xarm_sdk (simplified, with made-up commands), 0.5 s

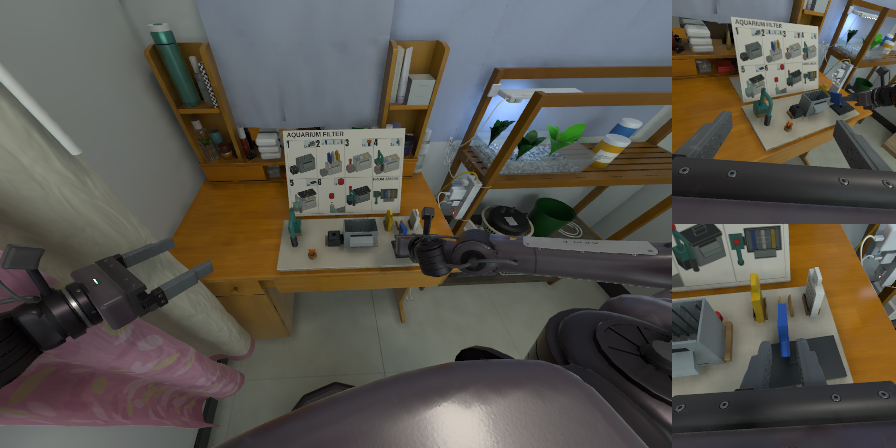R 453 -372 88, 70 -31 -64, -35 -93 6, 26. L 422 151 290, 58 -76 -30, -76 -63 14, 110. Base. Camera 127 -27 619, 63 -22 -74, -33 -94 0
right.set_servo_cartesian([452.7, -372.4, 88.3, 174.4, -49.8, -16.3])
right.set_gripper_position(204)
left.set_servo_cartesian([421.9, 151.1, 289.8, 156.0, -70.6, -27.5])
left.set_gripper_position(850)
base.move(0.0, 0.0, 0.0)

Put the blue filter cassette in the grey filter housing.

right.set_servo_cartesian([461.1, -376.2, 74.2, 174.5, -49.4, -16.5])
right.set_gripper_position(3)
left.set_servo_cartesian([421.9, 151.1, 289.8, 156.1, -70.5, -27.5])
base.move(-0.2, -0.1, 0.0)
